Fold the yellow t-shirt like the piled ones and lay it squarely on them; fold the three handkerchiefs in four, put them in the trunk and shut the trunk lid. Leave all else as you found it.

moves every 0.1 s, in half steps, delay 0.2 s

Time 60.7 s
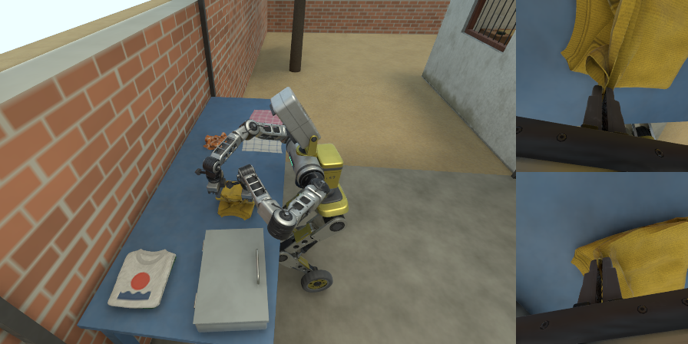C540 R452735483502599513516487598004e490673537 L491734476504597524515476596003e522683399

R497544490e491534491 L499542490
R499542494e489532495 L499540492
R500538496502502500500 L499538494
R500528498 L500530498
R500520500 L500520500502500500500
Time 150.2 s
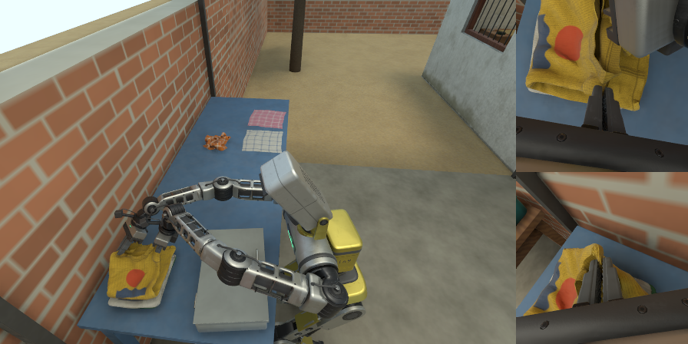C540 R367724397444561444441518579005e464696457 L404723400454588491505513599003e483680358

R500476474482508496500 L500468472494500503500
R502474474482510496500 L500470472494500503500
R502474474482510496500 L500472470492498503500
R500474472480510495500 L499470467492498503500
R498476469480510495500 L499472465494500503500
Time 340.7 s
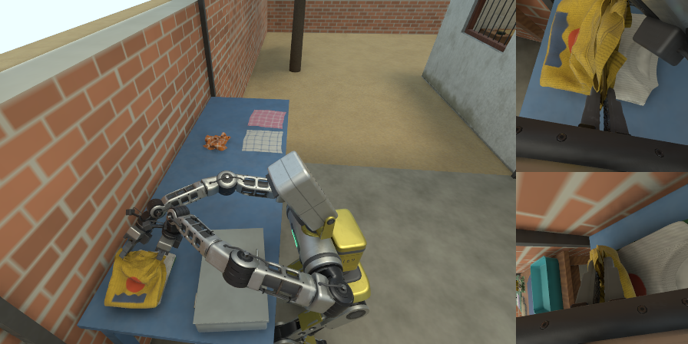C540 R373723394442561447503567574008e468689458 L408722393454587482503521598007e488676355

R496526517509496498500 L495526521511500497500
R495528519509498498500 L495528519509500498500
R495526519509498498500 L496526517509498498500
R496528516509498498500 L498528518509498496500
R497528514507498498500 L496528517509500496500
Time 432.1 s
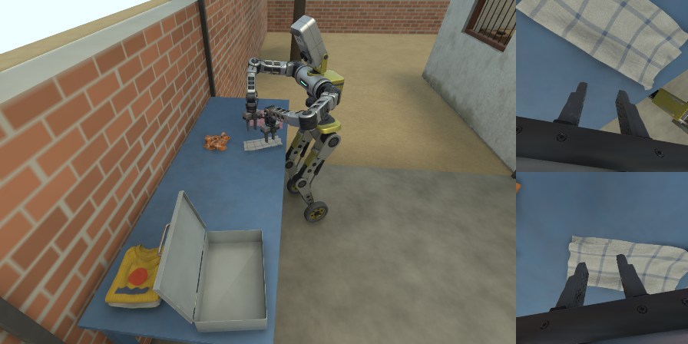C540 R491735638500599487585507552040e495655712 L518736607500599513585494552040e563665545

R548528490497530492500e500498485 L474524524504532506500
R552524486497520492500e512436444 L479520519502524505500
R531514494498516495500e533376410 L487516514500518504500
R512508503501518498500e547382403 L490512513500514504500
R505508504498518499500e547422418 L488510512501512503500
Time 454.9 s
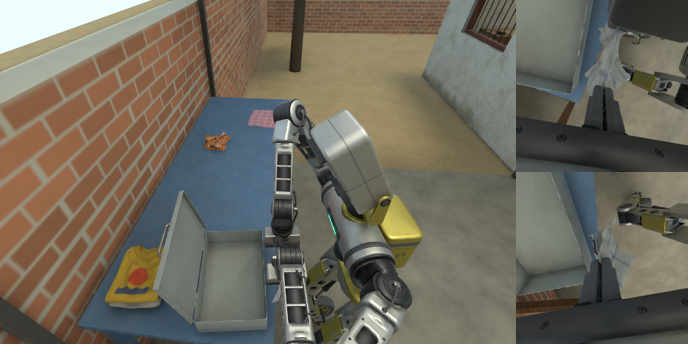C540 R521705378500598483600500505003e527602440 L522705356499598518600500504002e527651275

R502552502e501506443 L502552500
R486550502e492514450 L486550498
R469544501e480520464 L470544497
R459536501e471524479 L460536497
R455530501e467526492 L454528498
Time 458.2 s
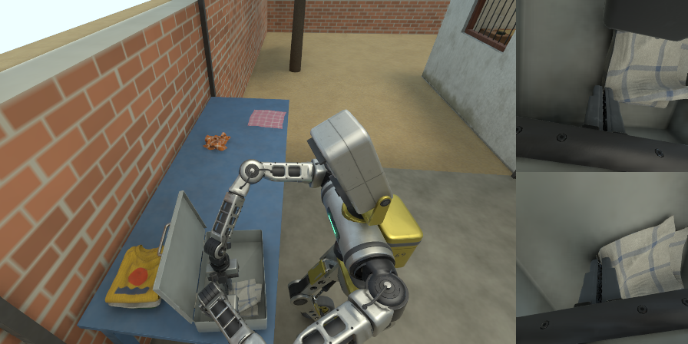C540 R473751376515598483599486507003e495655435 L474751354513597518599486502002e513676294

R490498500501500504500e499504504 L492498501499500504500
R490496498501500504500e499504504 L489496502499500506500
R490496498499502506500e499500504 L490496500499500508500
R492496499499502508500 L494496499501498508500
L496496499
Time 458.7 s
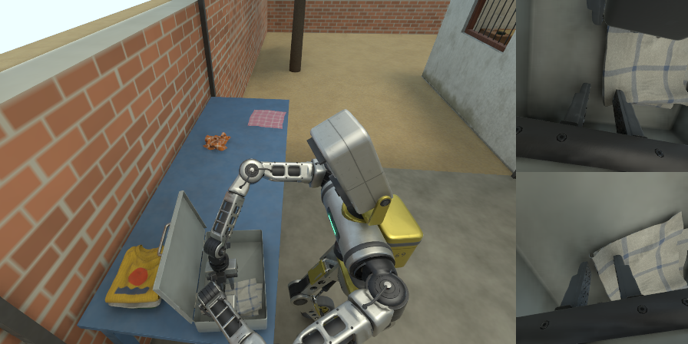C540 R471750376511598484599490506032e495655436 L472750354509598518599490502032e513675294

R500498498500500502500
hold
hold
R500486500499500504500 L500486500499500504500
R500468500501502508500 L500470500499500506500
R502450502500502510500 L502452498499498508500
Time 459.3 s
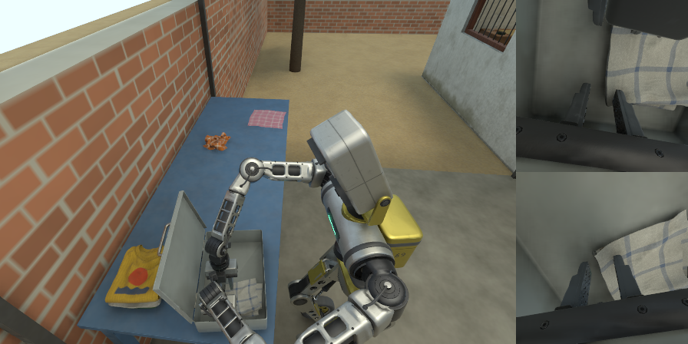C540 R470750376508598483600493505032e495654436 L471750354506598518600493503032e513675293

R508438503499500508500 L508442499498496510500
R512428514499496506500 L515430496501496506500
R518424525500494502500 L521426495500496502500e512456476
R521432534 L528432492500494500500
R520444536500496498500 L530440493
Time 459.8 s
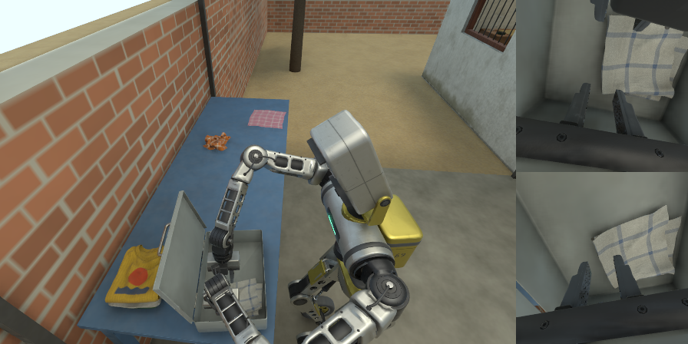C540 R471736377501598482600500505032e498641440 L473737354499598518600500505032e515668288

R517458531 L525454494500496498500
R512472524500498500500 L519470495
R506486513500498500500 L511486498
L504496499500500500500
R500500500 L500500500
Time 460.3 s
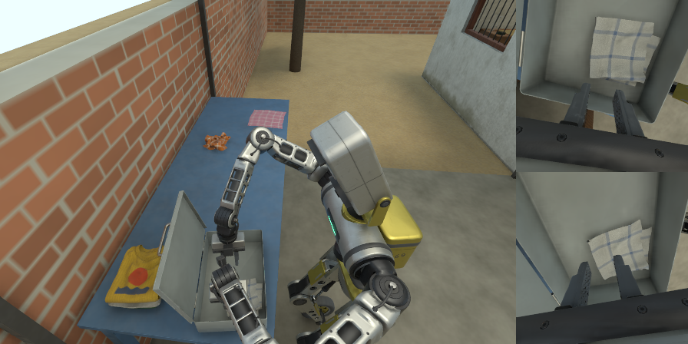C540 R476722386501598482600500509032e503631451 L479722352499598517600500509032e519661282

hold
hold
hold
R497500504502494500508 L511500498500494498508
R497498506502488502500 L521498497498488498500
R494494509503480505500 L533494497497480495500
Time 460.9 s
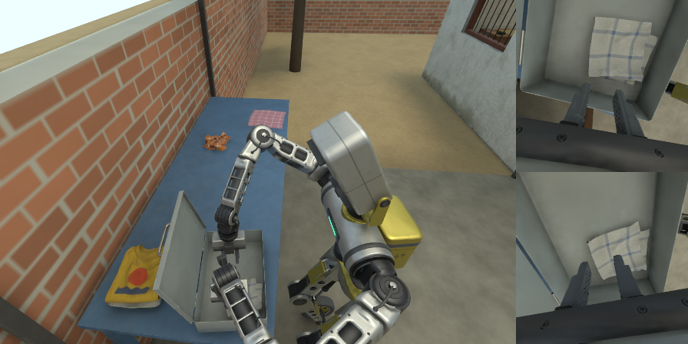C540 R476721386501598482600500509032e504630451 L480721352498598517600500509032e519660282

R492492513503474507500 L543492497497474493500
R489492514503468507500 L551492498495468493500
R491492515503466507500 L553492501495466491500
R491492515505464507500 L552492505495464491500e505482497
R492494513505464509500 L549492508495464491500e503482496
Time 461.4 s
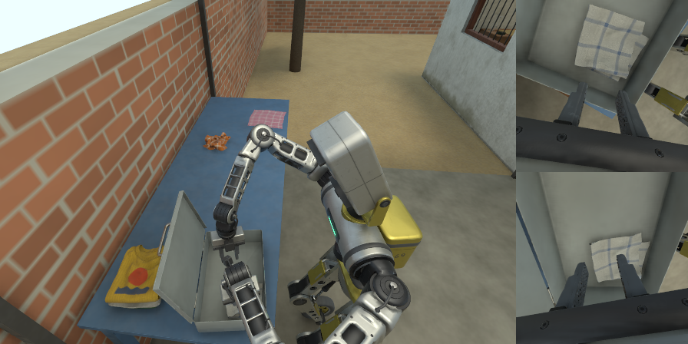C540 R475720389501599485596504529040e504631453 L489720351500599515596496529040e522659279

R492494511505464509500 L547494510495464491500
R492496511505464507500 L545496512495464491500
R492496509505466507500 L538496514495464491500
R493498507505466507500 L534498516495466491500
R495498505505464507500 L528498517495466491500
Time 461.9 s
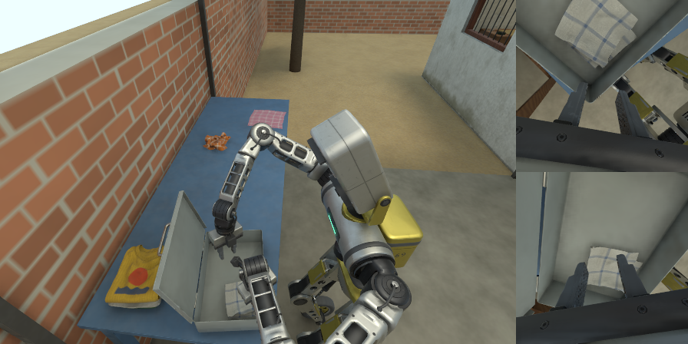C540 R472718393498599489580508560040e504631455 L502718354503599511580491559040e522656279

R493500503505464507500 L525500520495464493500
R494500501505464505500 L524500526493464495500
R496500501506464503500 L523500532493464495500
R496500501505464505500 L522500540493464495500
R495502503507466505500 L521500546495464495500e471488550
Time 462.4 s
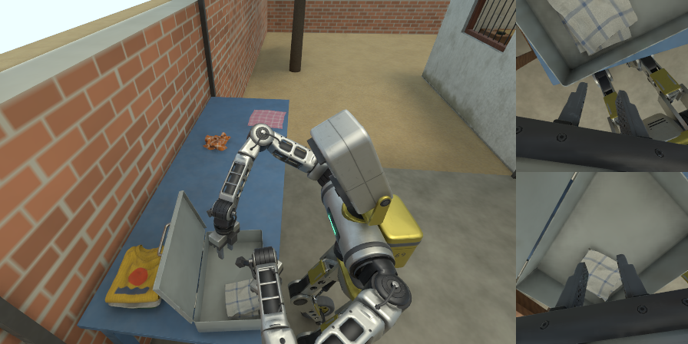C540 R471718394495600493555509583040e503632456 L510718359507600507556490582040e518654284

R495502503507466505500 L520500552495464495500e471490554
R496502501505464505500 L521502556493464495500e469494562
R496502501506464503500 L520504562493464493500e470496568
R496502501506464503500 L517502566493464495500e474496571
R496502499505468505500 L514502563495466495500e480496570
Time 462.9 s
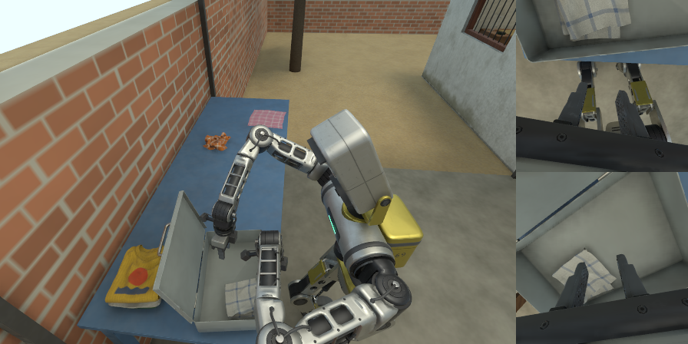C540 R469718394492600496524505597040e503633455 L516718372510599504525494597040e510652299

R498504502505472505500 L512504559495470495500
R498502502506478503500 L509504546496478497500
R500502500504484501500 L507502534498484498500
L501500518
R500502500500498500500 L499500506500498500500
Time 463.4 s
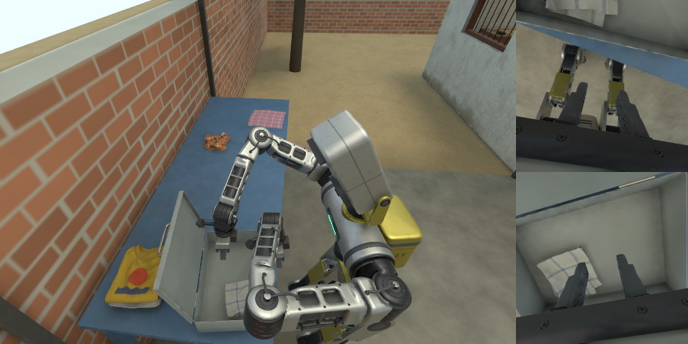C540 R469719395490599499496500600040e502634455 L520719388514599501496500600040e505651316

L500500500
hold
hold
B500500497
B500500491
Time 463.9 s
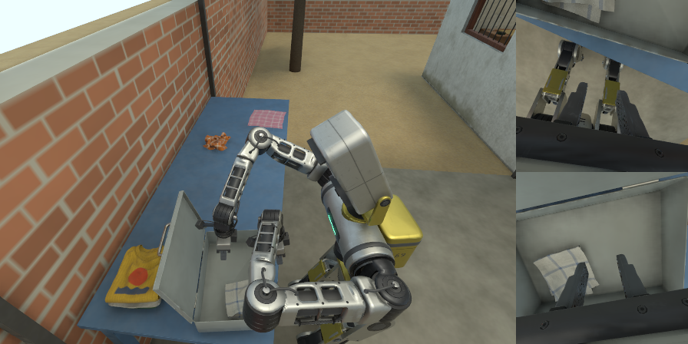C540 R469719395490599499492500600040e502635454 L520719390514599501493500600040e505652319

B500500485
B500500478
B500500472
B500500466
R500500502 B500500460
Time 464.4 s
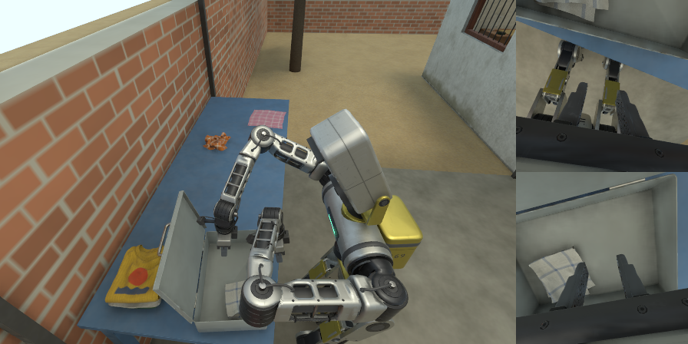C540 R469719400490599500497500600040e505635458 L520719393514599501497500600040e502652322

B500500454
L500500502 B500500449
B500500444
B500500439
B500500435
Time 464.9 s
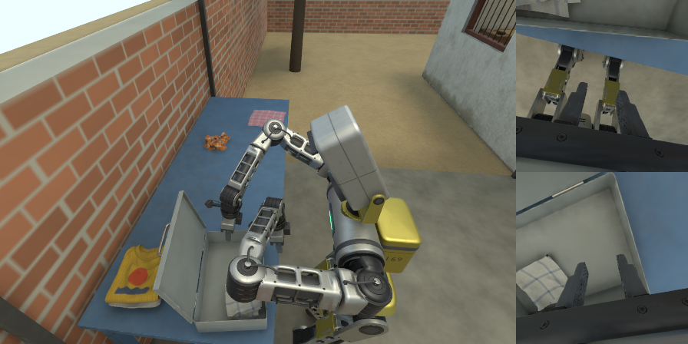C540 R473719418490599501513500599040e518635470 L522719403514599498513500599040e493652336

B500500431
B500500428
R502500501 B500500424
B500500421
B500500419
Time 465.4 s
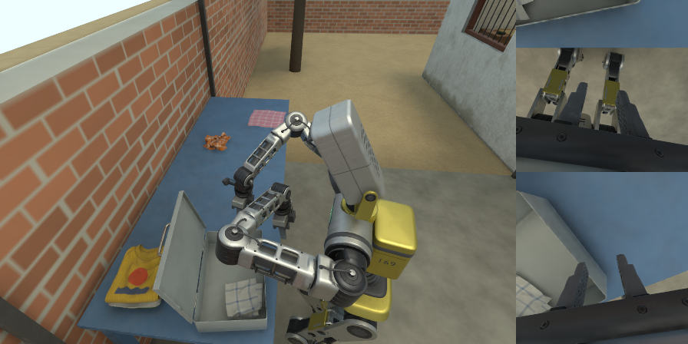C540 R485719445491599504537500593040e541635484 L529719418513599495537500593040e484652361

B500500417
B500500416
B500500415
B500500415
B500500415
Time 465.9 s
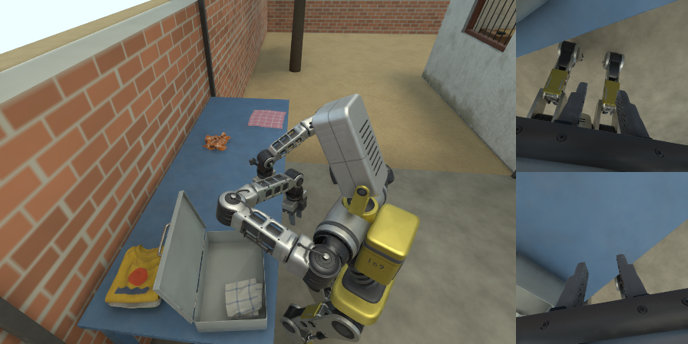C540 R508719473492599507563500577040e574635493 L542719434511599491563500577040e482652393

B500500415
B500500416
B500500418
B500500420
B500500422
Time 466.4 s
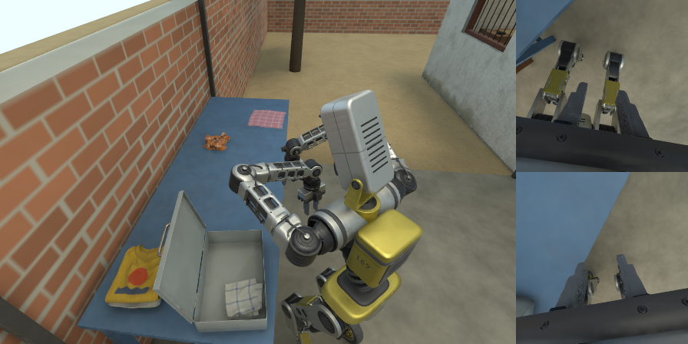C540 R540719493495599509585500553040e609635492 L560719445508599488585500553040e490652425

B500500425
B500500429
B500500433
B500500437
B500500441
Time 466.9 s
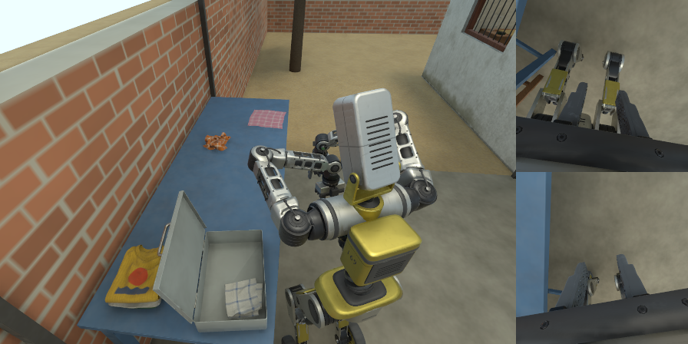C540 R573719502497599510596500527040e638635481 L578719450504599486596500527040e505652451

B500500446
R498498502 B500500451
B500500457
R498500500 B500500462
B500500468
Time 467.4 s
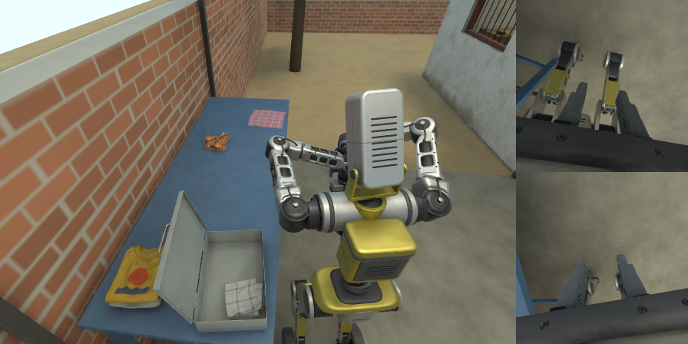C540 R598719502499599510600500506040e658635467 L592719451501599486600500506040e521652467

B500500474
B500500481
B500500487
R498500500 L498500500 B500500494
B501500498
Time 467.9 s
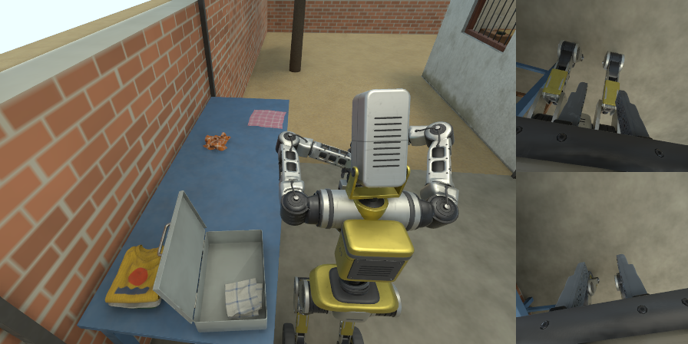C540 R611719500501599510600500494040e666635459 L600719449499599486600500494040e531652474

B504500500
B508500500
B513500501
B517500501
B521500500
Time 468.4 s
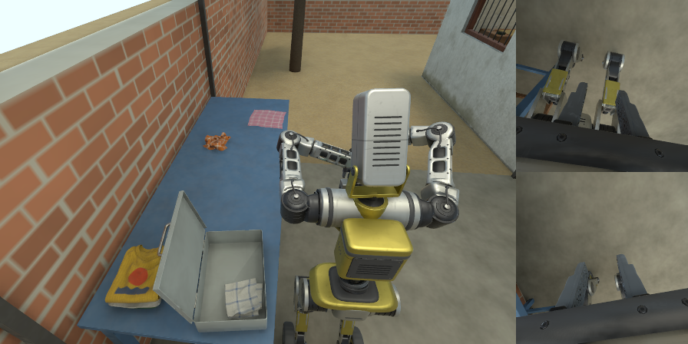C540 R612719501501599510600500493040e667635459 L600719451499599486600500493040e532652476

B525500500
B529500500
B533500500
B536500500
B540500500
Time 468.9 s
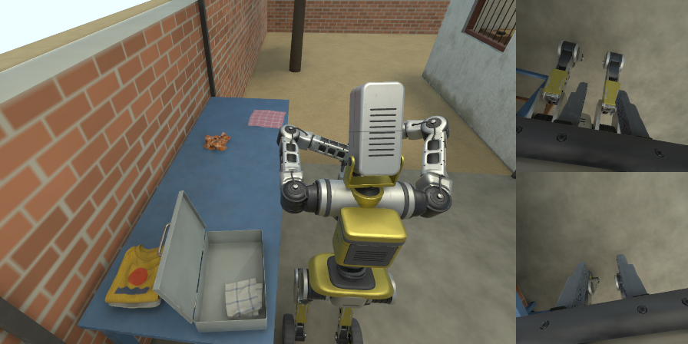C540 R613719513501599510600500493040e668635472 L601719463499599486600500493040e533652488

B543500501
B547500501
B550500501
B553500500
B556500500
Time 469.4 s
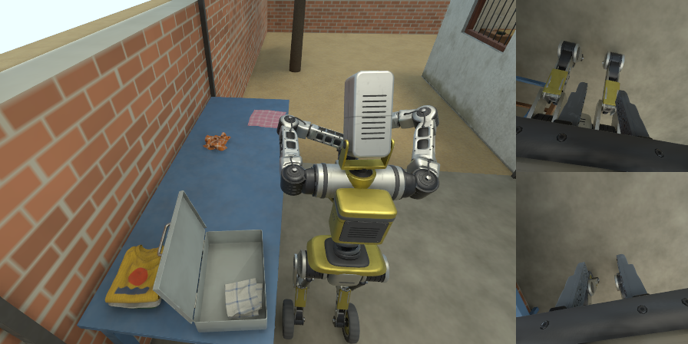C540 R614719535501599510600500494040e669635494 L602719485499599486600500494040e534652510

B559500500
B561500501
B564500501
B566500501
B568500501
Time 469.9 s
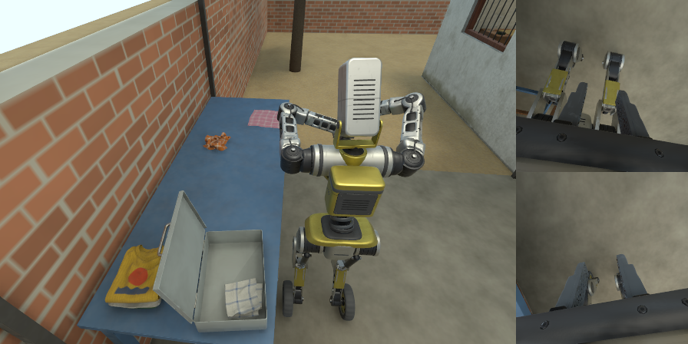C540 R616719566501599510600500494040e671635525 L604719516499599486600500494040e536652541

B570500501
B572500500
B573500500
B573500501
B574500501
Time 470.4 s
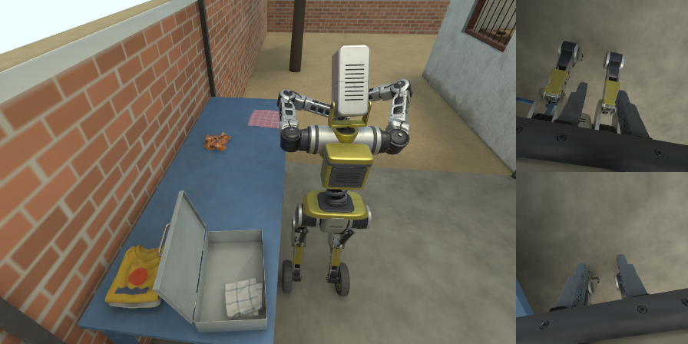C540 R618719603501599510600500494040e673635562 L606719553499599486600500494040e538652578

B576500501
B576500501
B576500501
B576500501
B576500500
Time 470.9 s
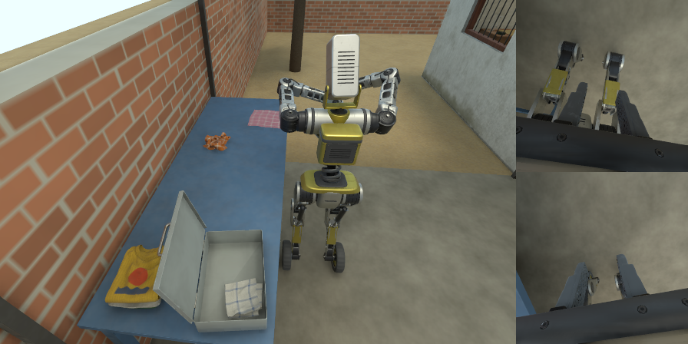C540 R620719644501599510600500494040e675635603 L608719594499599486600500494040e540652618

B576500500
B575500501
B574500501
B573500501
B571500501
